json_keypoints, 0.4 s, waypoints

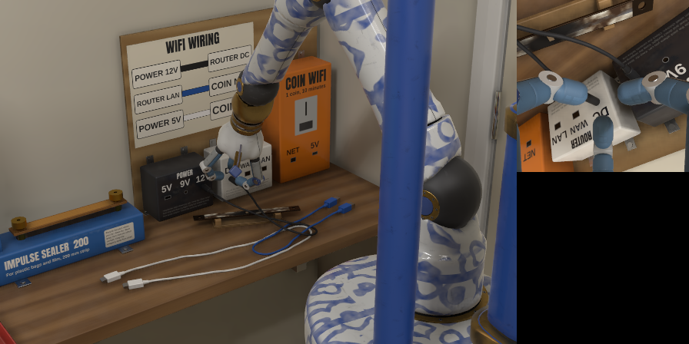R 584 114 94, 47 5 -88, 75 51 43, 28, tips 0 -22 133, 19 11 133, -19 11 133. Base. Camera -832 681 790, 83 -37 -41, -41 -91 -2
{"arm": {"points": [527.8, 107.9, 200.3, 565.8, 101.5, 84.1, 602.1, 126.1, 104.7], "thumb": [0.0, -22.3, 132.7], "index": [19.1, 10.8, 132.9], "middle": [-19.4, 11.4, 132.7]}, "base": [0.0, 0.0, 0.000]}

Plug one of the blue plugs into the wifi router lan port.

{"arm": {"points": [502.8, 55.4, 239.8, 517.2, 39.3, 119.3, 563.9, 44.0, 134.2], "thumb": [0.0, -22.5, 132.6], "index": [19.4, 11.1, 132.9], "middle": [-19.6, 11.6, 132.7]}, "base": [0.1, 0.0, 0.000]}
